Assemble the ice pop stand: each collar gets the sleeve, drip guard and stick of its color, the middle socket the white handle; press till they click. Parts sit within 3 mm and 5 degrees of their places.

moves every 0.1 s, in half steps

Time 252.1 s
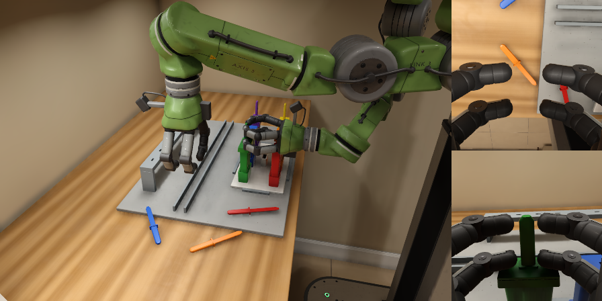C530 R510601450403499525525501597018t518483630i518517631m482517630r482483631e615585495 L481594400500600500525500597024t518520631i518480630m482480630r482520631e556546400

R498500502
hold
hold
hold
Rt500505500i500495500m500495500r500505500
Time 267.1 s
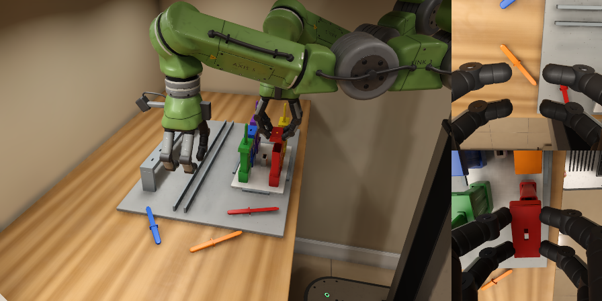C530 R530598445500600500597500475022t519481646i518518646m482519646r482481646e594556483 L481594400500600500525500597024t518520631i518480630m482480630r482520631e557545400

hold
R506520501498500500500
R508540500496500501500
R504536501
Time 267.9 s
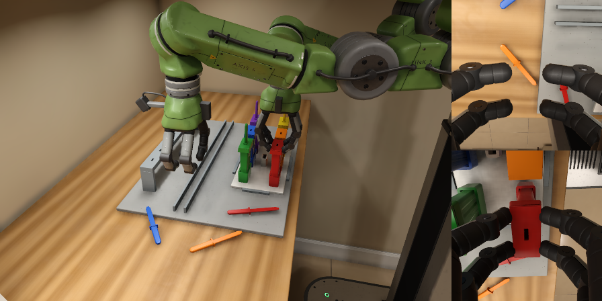C530 R531607445500600498597499475022t519481646i518518646m482519646r482481646e596561484 L481594400500600500525500597024t518520631i518480630m482480630r482520631e557545400

R502526502
R504528501
R505534503
R505534503
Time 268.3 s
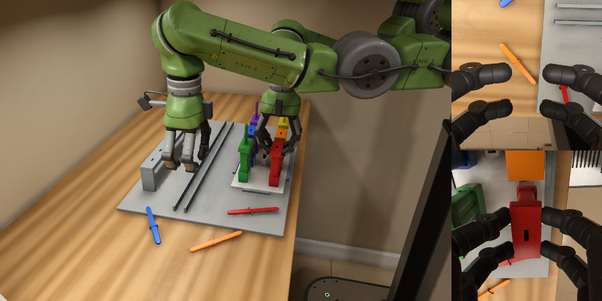C530 R531609445499600497597501475022t519481646i518518645m482519646r482481646e596563484 L481594401500600500525500597024t518520631i518480630m482480630r482520631e556544400

R505530503
R505516503
R505502503
R504502501
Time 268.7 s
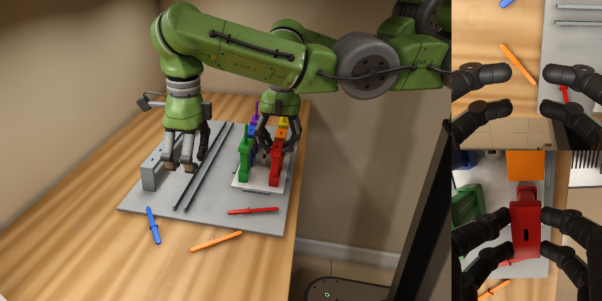C530 R531608445500600498597500475022t519481646i518518645m482518646r482481646e596562484 L481594400500600500525500597024t518520631i518480630m482480630r482520631e556545400

R504502501
hold
hold
R502498502
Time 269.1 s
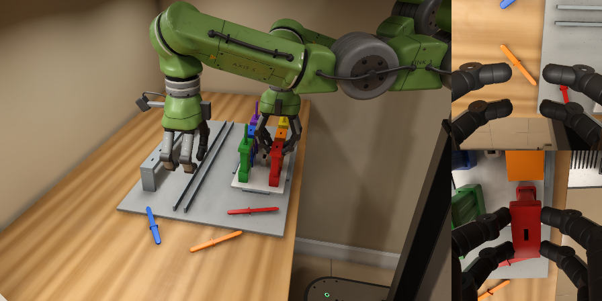C530 R531608445500600498597500475022t519481646i518518645m482518646r482481646e596562484 L481594400500600500525500597024t518520631i518480630m482480630r482520631e557545400

hold
hold
hold
Rt500518493i500473488m500473488r500527488
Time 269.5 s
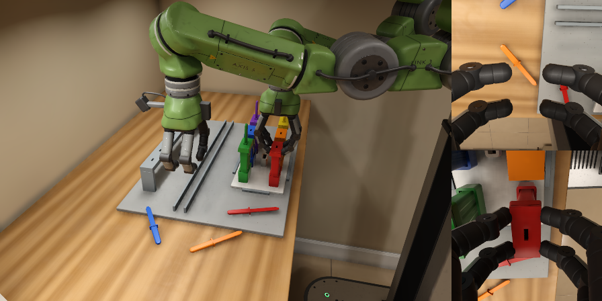C530 R531608445500600498597499475022t519481646i518518645m482519646r482481646e596562484 L480594400500600500525500597024t518520631i518480630m482480630r482520631e557545400

R504500501t500508497i500488496m500488496r500512496
R504502501t500499500i500500501m500500501r500500501
Rt500499500i500501500m500501500r500499500
Rt500499500i500502500m500501500r500499500
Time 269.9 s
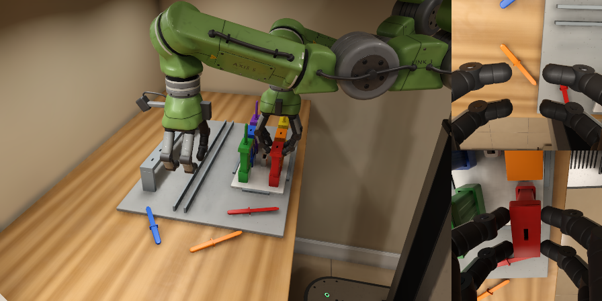C530 R531608445500600498597500475026t519478646i518520646m482521647r482479647e596562484 L481594400500600500525500597024t518520631i518480630m482480630r482520631e557544400

Rt500498499i500502499m500502499r500499499
Rt500496500i500504500m500504500r500496500
Rt500493500i500507500m500508500r500493500
Rt500495501
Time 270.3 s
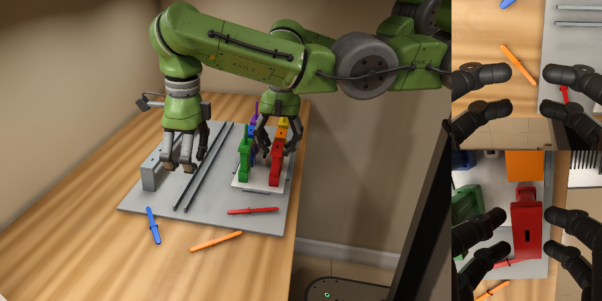C530 R531609445500600498597499475036t519473646i518525646m482526646r482474646e596562484 L480594400500600500525500597024t518520631i518480630m482480630r482520631e557545400

Rm500504500
R502498502 L502500502
R502476502 L492514500500488502500
R502446502i500501501 L479530496502472502500
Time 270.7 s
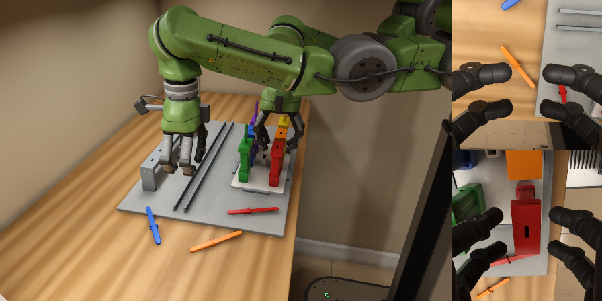C530 R531605445500600498597500475040t519472647i518528646m482528646r482472646e596561484 L479597400500600500518500598024t518520631i518480630m482480630r482520631e556545400

R500418510 L474542495504448501500
R495404526 L474546495504424501500
R490422557 L477546497506414501500
R485454591 L479544496507412503500
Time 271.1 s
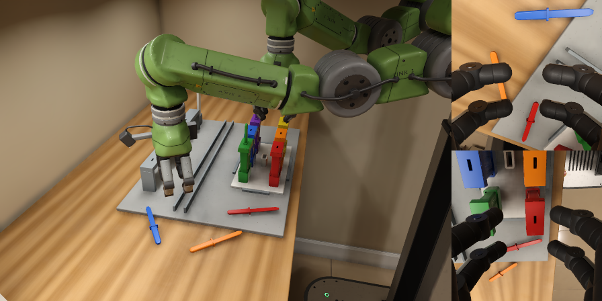C530 R529588454500600498597500475041t519472647i518529647m482528646r482471646e595551485 L473607399499600504464496593024t518520631i518480630m482480630r482520631e551552398

R483482612502500500500e504490528 L481540498506412501500e495520497
R482494618 L482538500506410501500
R480500617 L481538498508410498500
R478500615e491502522 L481540496510412498500e491512496
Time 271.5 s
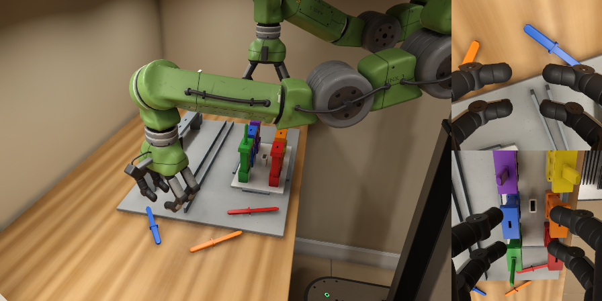C530 R524586479500600498597500475041t519472647i518529647m482528646r482471646e597549491 L468616398496600508413493550024t518520631i518480630m482480630r482520631e548556397

R480500615 L480542494509412496500
R480500617504500499500 L481542496509412496500
R480500617 L481542496509416496500
R480500617 L483542497509424494500
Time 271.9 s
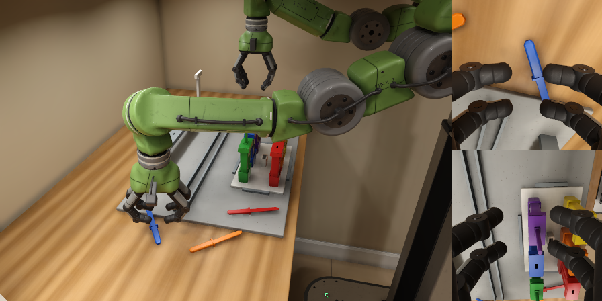C530 R519587504501600498597499475041t519472647i518529647m482528646r482471646e593548497 L463626397494599512401496488024t518520631i518480630m482480630r482520631e545559396

R480502617 L485540497505442495500
R482506616 L489538498503462497500
R487522613 L496524501502480500500
R496540605
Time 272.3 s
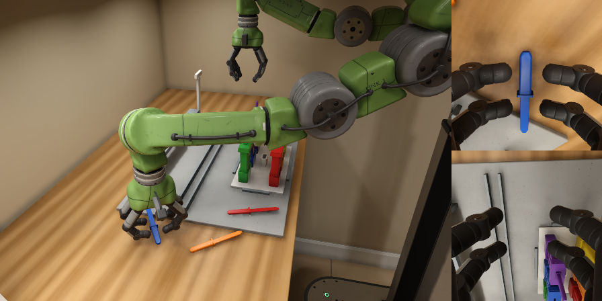C530 R516590528501600498597499475041t519472647i518529647m482528646r482471646e587548504 L461632397494599513407499463024t518520631i518480630m482480630r482520631e542561395

R504554593 L502498502500500502500
R509560580
R509554561
R508544545
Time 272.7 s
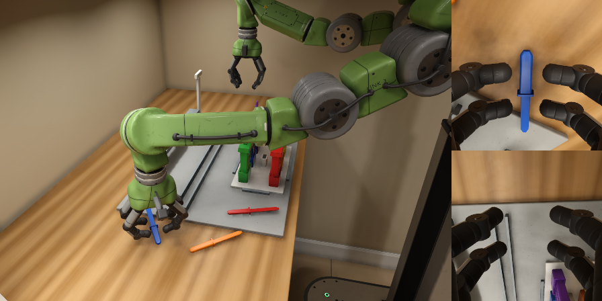C530 R517602544501600499597499475041t519472647i518529647m482528646r482471646e585553510 L461632397493599513407498464024t518520631i518480630m482480630r482520631e542561395

R504526526502500502500
hold
hold
R504498499
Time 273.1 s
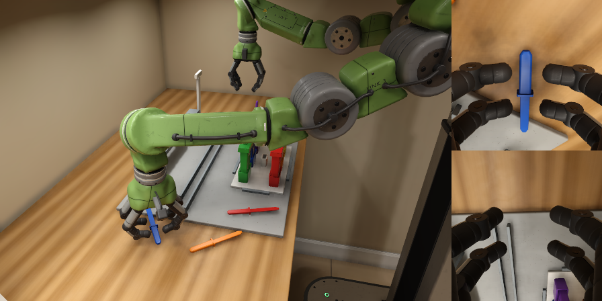C530 R517604546500600499597500475041t519472647i518529647m482528646r482471646e584555511 L461632397493599513407498464024t518520631i518480630m482480630r482520631e542561395

hold
hold
hold
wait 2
L502514502498500498500
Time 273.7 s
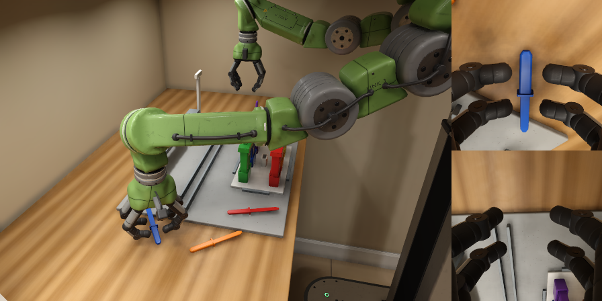C530 R517604546500600500597500475041t519472647i518529647m482528646r482471646e585555511 L461632397493599513407498464024t518520631i518480630m482480630r482520631e542561395

L501530504496500499500
L501530504
L500522502498500500500
L502512500
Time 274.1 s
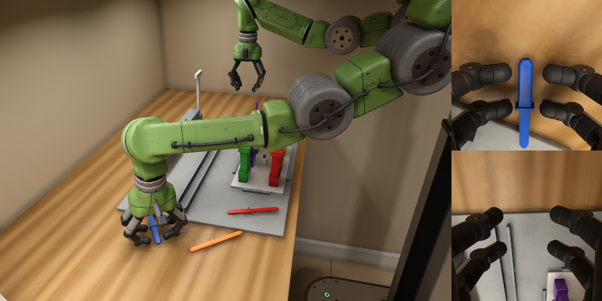C530 R517604546500600500597500475041t519472647i518529647m482528646r482471646e585555511 L461638398494599511407498464024t518520631i518480630m482480630r482520631e540561396

L504506499
Li500500501
hold
hold
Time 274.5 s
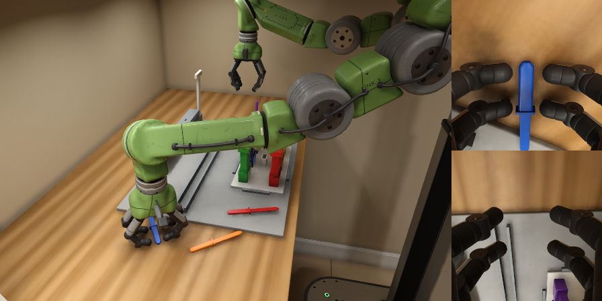C530 R517604546500600500597500475041t519472647i518529647m482528646r482471646e585555511 L461639398494599511407498464023t518520630i518481630m482480630r482520631e540561396

L502502500t500497500i500502501m500503500r500497499
Lt500495500i500504501m500505500r500495500
Lr500495500
Lt500497500i500504501m500505500r500495500
Lt500498500i500504501m500505500r500495500
